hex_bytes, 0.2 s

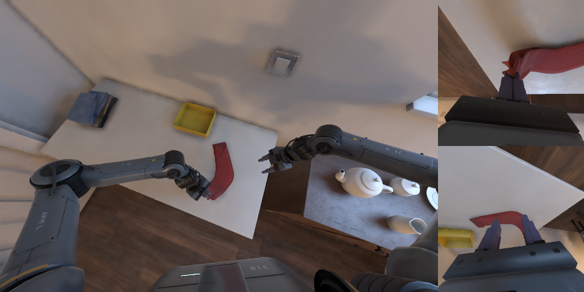R 211 674 161, -46 88 -9, 20 0 -98, 46. L -56 740 37, 32 91 -25, 63 -1 77, 6. Base. Head -5 69. Camera 825, 0 93 36, 100 0 0

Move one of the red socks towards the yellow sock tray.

80080080080080080082F7F687276F8117CA784F31800800800800800
